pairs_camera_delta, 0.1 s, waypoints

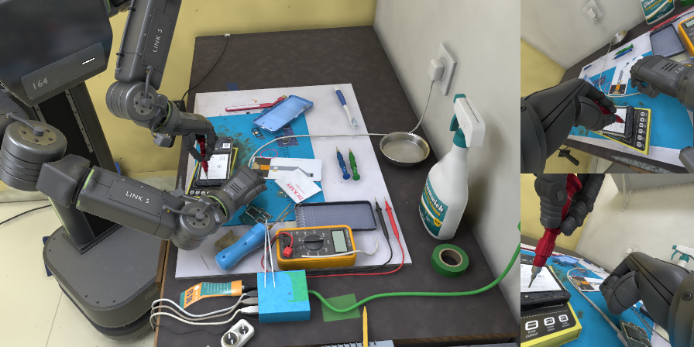R -19 15 950, 30 2 96, 61 -77 -17, 0, tips 18 37 67, 15 38 104, 5 37 62, -8 33 56, -19 32 50. L -117 -37 919, 10 72 69, -81 46 -37, 2, tips 12 -32 104, 19 -44 105, 5 -51 105, -9 -36 47, -18 -35 43. Camera 707, -5 -72 -69

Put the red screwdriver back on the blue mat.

R: position x=+0 y=+0 z=+0 thumb thumb_x=+1 thumb_y=+1 thumb_z=+0 index index_x=+0 index_y=+2 index_z=+1 middle middle_x=+0 middle_y=+0 middle_z=+0 ring ring_x=+0 ring_y=+0 ring_z=+0 little little_x=+0 little_y=+0 little_z=+0 | L: position x=+0 y=+0 z=+0 rotation rx=-0.1 ry=+0.5 rz=+0.1 grip=-2 thumb thumb_x=+0 thumb_y=-14 thumb_z=-5 index index_x=+0 index_y=+2 index_z=-1 middle middle_x=+0 middle_y=+13 middle_z=-7 ring ring_x=+0 ring_y=+0 ring_z=+0 little little_x=+0 little_y=+0 little_z=+0
